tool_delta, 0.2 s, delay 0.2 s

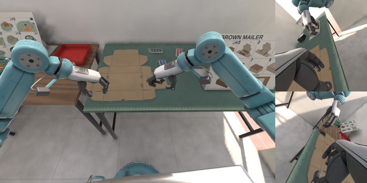R 99 358 291, 1 100 0, -98 0 22, 25, tips 16 19 106, 16 75 107, 6 44 74. L -170 356 265, 0 100 0, -92 0 -39, 42, tips 15 -18 124, 21 -75 125, 4 -75 125. Base. Camera 510, 0 80 60, 100 0 0

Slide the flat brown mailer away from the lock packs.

R471506510497501511499t500500500i500500500m500500500 L471498509502500489500t500500500i500500500m500500500
